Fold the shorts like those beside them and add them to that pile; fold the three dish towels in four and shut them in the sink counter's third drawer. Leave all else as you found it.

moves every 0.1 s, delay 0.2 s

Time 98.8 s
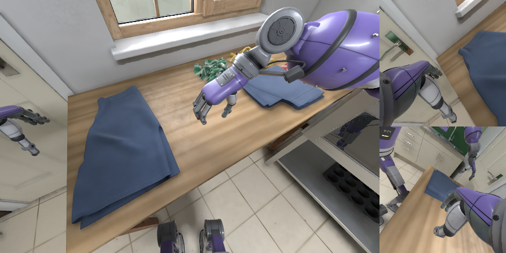C554 R517575312500600500405500470052t515513624i521580625m504580626r487581622e603537287 L388583303499600500538501407096t515512623i521394624m504394625r487393622e382494218 E492554

L514499520501505500500 B496499522
L515500522501505500500 B496500523
L517500523500505500500 B496500525
L517500522500505500500 B496499525
L518500521501505499500 B496499524
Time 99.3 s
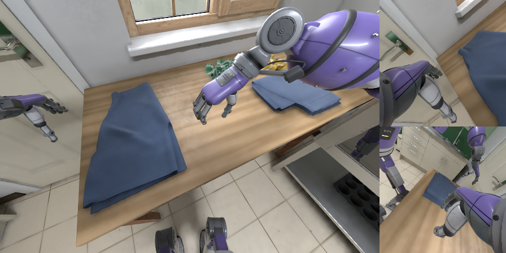C554 R517575312500600500405500470052t515513624i521580625m504580626r487581622e604537286 L397583315499600500529500404096t515512623i521394624m504394625r487393622e382496231 E491554

L519499522501505500500 B496499524
L518499521500505500500 B496500524
L518500520500505500500 B495500524
L518500519501504500500 B496499524
L518500518501504500500 B496499523
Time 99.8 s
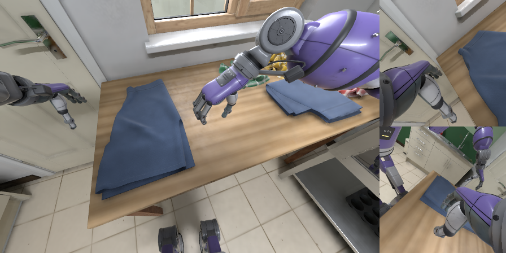C554 R517575312500600500405500470052t515513624i521580625m504580626r487581622e603537287 L405583325499600500521500402096t515512623i521394624m504394625r487393622e387494243 E491554

L518500518500504500500 B496499522
L517500517500504499500 B496500520
L516500515500504499500 B497500520
L515500514500504500500 B497500518
L514500513500504500500 B497499517
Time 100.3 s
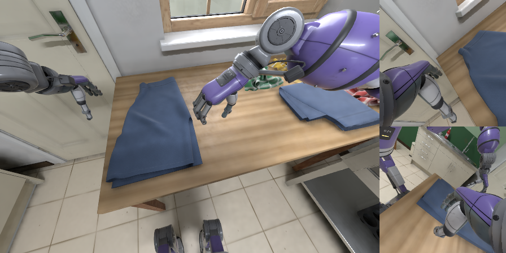C554 R517575312500600500405500470052t515513624i521580625m504580626r487581622e603537287 L415583335500600501514501401096t515512623i521394624m504394625r487393622e393492253 E491554

L514499511501503500500 B497499515
L512500509501502500500 B498500514
L509500508500502500500 B498500511
L507501507500502500500 B498500509
L507500506 B499500508
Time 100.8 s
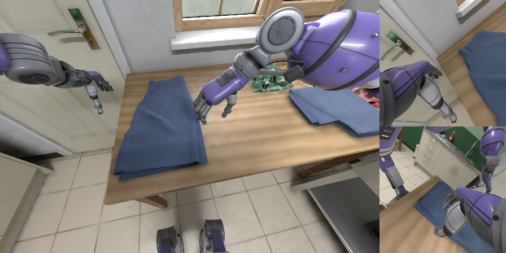C554 R517575312500600500405500470052t515513624i521580625m504580626r487581622e603537287 L421583340500600501508501400096t515512623i521394624m504394625r487393622e397492260 E491554

L505499504500501500500e506497505 B499500506
L502500503e504497503
L501500501e502499502
hold
hold
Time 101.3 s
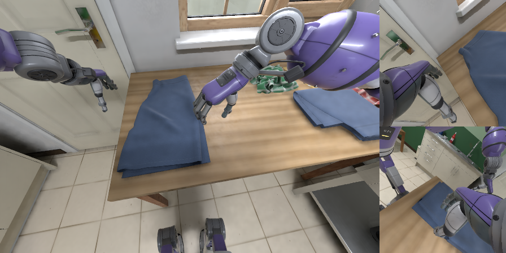C554 R517575312500600500405500470052t515513624i521580625m504580626r487581622e603537287 L424583342500600501507501400096t515512623i521394624m504394625r487393622e399491262 E491554

L500500500
E507500
E523500
E536500
E534500
hold
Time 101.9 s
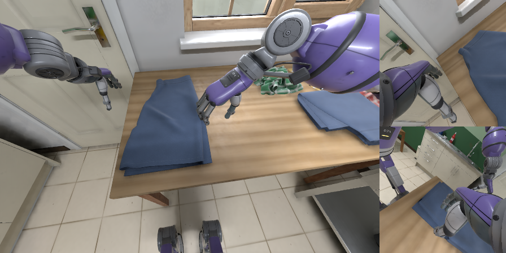C554 R523575310500600500403500476052t515513624i521580625m504580626r487581622e607537280 L432583347500600501500501400096t515512623i521394624m504394625r487393622e402491269 E496554

hold
hold
hold
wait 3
Le493507499
Le483519497
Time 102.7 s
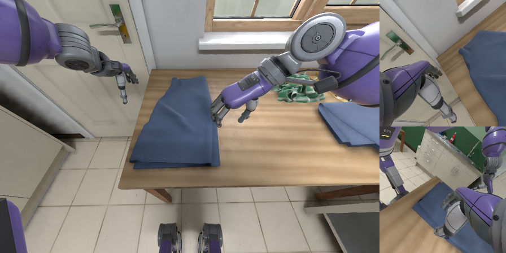C554 R528575308500600500401500484052t515513624i521580625m504580626r487581622e610537271 L441583352500600501492501400096t515512623i521394624m504394625r487393622e405491276 E500554

Le477527495
Le477532495
Le480531495
Le483530495
Le486529496
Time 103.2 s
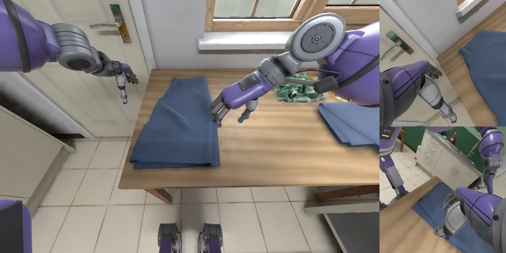C554 R528575308499600500401499484052t515513624i521580625m504580626r487581622e610537271 L441583352499600501492501400096t515512623i521394624m504394625r487393622e394504274 E500554

Le489528497
Le491527497
Le493526498
Re500498500 Le494527498
Le496526498
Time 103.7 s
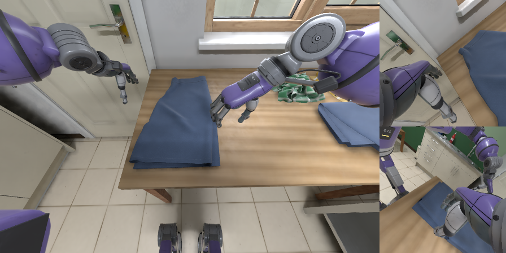C554 R528575308499600500401499484052t515513624i521580625m504580626r487581622e610537271 L441582352500600501492501400096t515512623i521394624m504394625r487393622e389519272 E500554

Le497526498
Le498524498
Le500523499
Le501519500
L500500500
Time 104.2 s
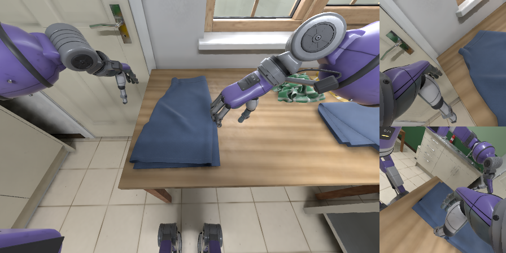C554 R528575308500600500401500484052t515513624i521580625m504580626r487581622e610537271 L441583352500600501492501400096t515512623i521394624m504394625r487393622e387532271 E500554

hold
hold
hold
hold
L498499500
L496499500500499500500
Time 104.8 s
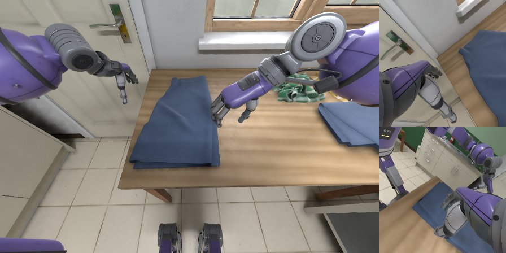C554 R528575308500600500401500484052t515513624i521580625m504580626r487581622e610537271 L441583352500600501492501400096t515512623i521394624m504394625r487393622e387535271 E500554

L493498500500498500500
L491497499499497500500
L488496498499496500500e496491495
L485495498499495499500e494488492
L481494497499494499500e493487490
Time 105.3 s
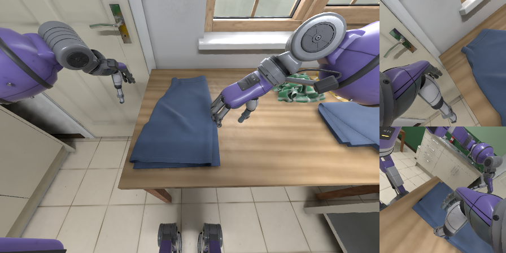C554 R528575308500600500401500484052t515513624i521580625m504580626r487581622e610537271 L437582352500600500496500400096t515512623i521394624m504394625r487393622e386533270 E500554

L478494496499493498500e492487488
L475493495499492498500e492487487
L473492494499490497500e492486486
L471492493499489496500e491488483
Re500499500 L469493491499488495500e491489480
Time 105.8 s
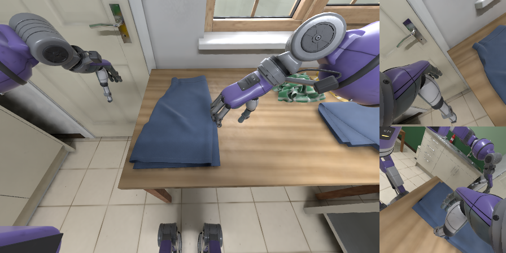C554 R528575308499600500401499484052t515513624i521580625m504580626r487581622e610537271 L425578349504600499510498401096t515512623i521394624m504394625r487393622e382526263 E500554

L468493489499487494500e491490478
Re500502500 L468494487499486492500e491492476
L468496486500485491500e491495474
L469498484500484489500e491499472
Re500499500 L472498484500484487500e492500473
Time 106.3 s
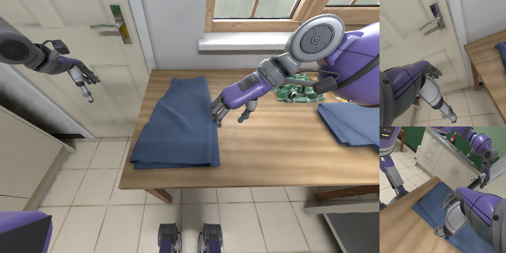C554 R528575308499600500401499484052t515513624i521580625m504580626r487581622e610537271 L407575342519598501537494407096t515512623i521394624m504394625r487393622e377521251 E500554

L475502483499484484500e494504474
L480505483500484482500e495511473
L485507484500484481500e495516474
L490510485500486481500e496519477
L493512488500490483500e498521480
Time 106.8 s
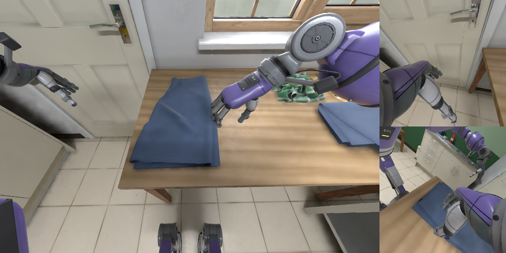C554 R528575308499600500401499484052t515513624i521580625m504580626r487581622e610537271 L397576335544589509556480420096t515512623i521394624m504394625r487393622e373526236 E500554

L495513491501494486500
Re499501500 L497512495503499491500e501532487
L497511499506503496500e504542491
L499512507509508501500e507551498
L500513514511512505500e511555507
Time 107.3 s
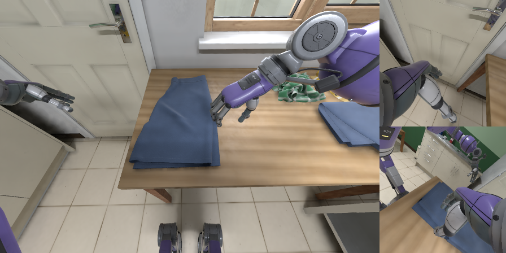C554 R528575308499600500401499484052t515513624i521580625m504580626r487581622e610538271 L394580331560578517559471424096t515512623i521394624m504394625r487393622e373537228 E500554

L498506521512513510500e513546514
L498501525511511512500e515539520
L503499530512511513500e519538527
L509496534512511514500e522534533
L516494537511511514500e523527537
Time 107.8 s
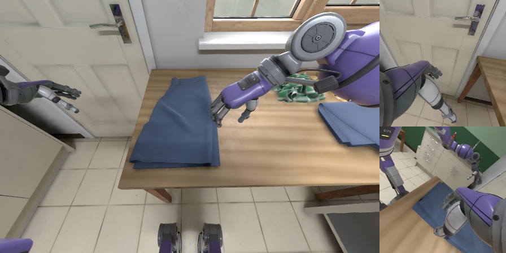C554 R528575308500600500401500484052t515513624i521580625m504580626r487581622e610538271 L394584342551583521543496410096t515512623i521394624m504394625r487393622e380561237 E500554

L525493539509511513500e525522542
L534494539506512511500e527515544
L544496539504513509500e529509546
L556498539502514508500e531503546
L565501534499514507500
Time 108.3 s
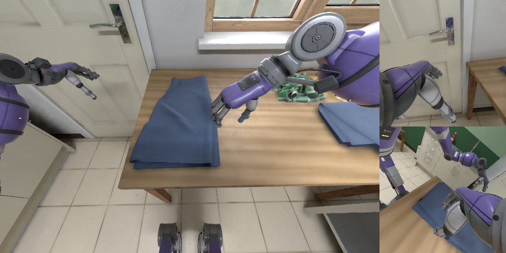C554 R528575308500600500401500484052t515513624i521580625m504580626r487581622e610537271 L409581362537590523520516403096t515512623i521394624m504394625r487393622e394571259 E500554

L570503529497514507500
L571505523496514507500e531489539
L566503518496513508500e528486533
L561502513496512509500e527484530
L553500509497510509500e525484526
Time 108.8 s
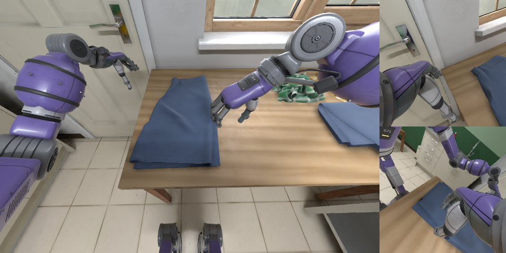C554 R528575308500600500401500484052t515513624i521580625m504580626r487581622e610538271 L444583376529595509492511401096t515512623i521394624m504394625r487393622e411567281 E500554

L547498507497509509500e523483522
L540497505498508509500e521484519
L535496504499507509500e520484516
L529496503500506508500e517486513
L524496502500505507500e515487511
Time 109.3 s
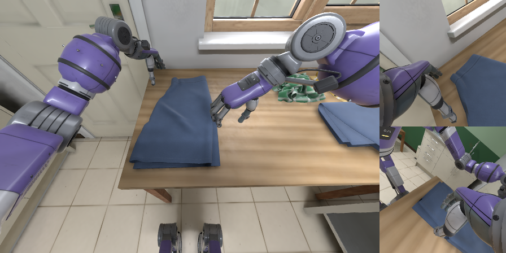C554 R528575308500600500401500484052t515513624i521580625m504580626r487581622e610538271 L467582380513599500475503403096t515512623i521394624m504394625r487393622e423558292 E500554

L519497501500504507500e512489509
L514496502500503506500e510490506
L510497501500502504500e507493504
L506498501500501502500
L503499500
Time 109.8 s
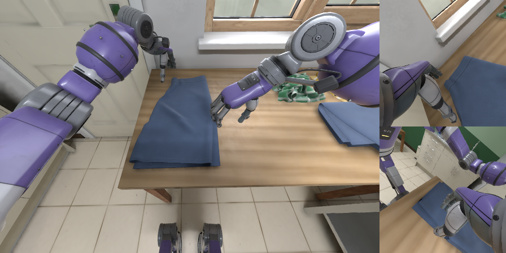C554 R528575308500600500401500484052t515513624i521580625m504580626r487581622e610538271 L476580381501600500468500405096t515512623i521394624m504394625r487393622e429553297 E500554

hold
L500500500501500500500
hold
hold
R499501508500504500500i500501500m500501500 L500501501500499500500t500499500i500501500m500501500r500501500
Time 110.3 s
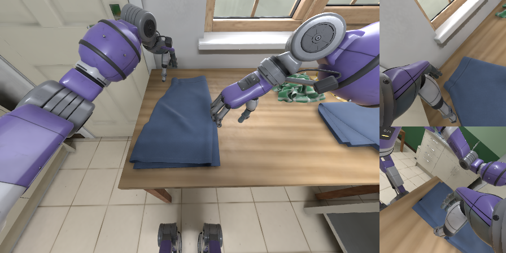C554 R528575308500600500401500484052t515513624i521580625m504580626r487581622e610538271 L477580381500600500468500405096t515512623i521394624m504394625r487393622e430552297 E500554

R498503515499509501500r500501500 L501501501500498499500t500498501i500502501m500502500r500502500
R497503519499511502500 L502502501
R497503519500510501500m500501500 L501502501500498499500t500498501m500502500r500502500
R497503519500510501500 L501502502500498499500
R496503518499510501500t500499500i500501500r500501500 L501501502501498498500i500502501m500502500r500501500
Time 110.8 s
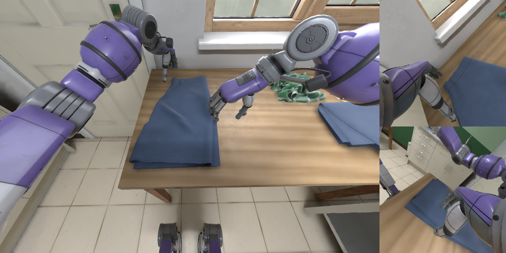C554 R527576315498600499400498498053t515513624i521581625m504581626r487581622e608538273 L477581381501600500470501405096t515510624i521396625m504396625r487396622e430553297 E500554

R497503518499510501500e497498504 L501501501
R497503518500511502500 L501502501500498499500t500498501m500502500r500502500
R497503519500511502500 L501502501500498499500t500495501i500501500m500501500
R497503519500510501500t500499500i500501500m500501500 L502502501500498499500t500498501i500499500m500502500
R497503519500510501500 L501502502500498499500t500497501m500501500r500501500
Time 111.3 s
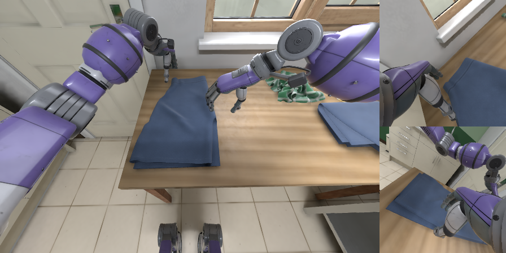C554 R526578325495600498402495517054t515512624i521581625m504581626r487582621e606539276 L478582382504600501473502404094t515508624i520400626m504398625r487398622e431554297 E500554

R497503518500511501500r500501500 L501502502500498498500t500492502i500501500m500503500r500502500
R497503518499511501500 L501502501501498498500t500500499i501500499m500502500
R497503518499510501500t500499500m500501500 L501502501501498499500t500497501r500502500
R497503519500510502500 L501502501500498499500t500505498i501494498m500501500
R498503519500510501500i500501500r500501500 L502502502500498499500t500501499i500496498m500502500r500502500
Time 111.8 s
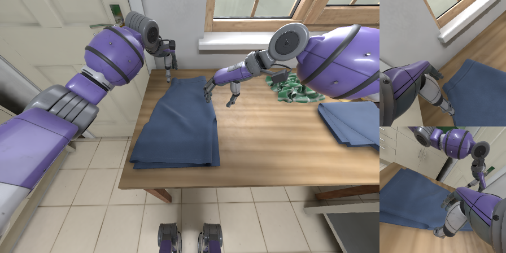C554 R524580336493600498407494537056t515511624i521582625m504583626r487583621e603540279 L479583383506600502478504403085t515503626i521405627m504401625r487400622e431555297 E500554

R497503519500511501500 L502501502500498499500
R496502518500511501500e494497507 L501502501501498499500t500499499m500502500r500502500
R497503518500511501500 L501502501501498499500i500496498
R497502519500510501500t500499500i500501500m500501500 L501502501500498499500t500498500i500496498m500502500r500502500
R497503519499510502500 L502501502500498498500t500497501i500493498m500501500
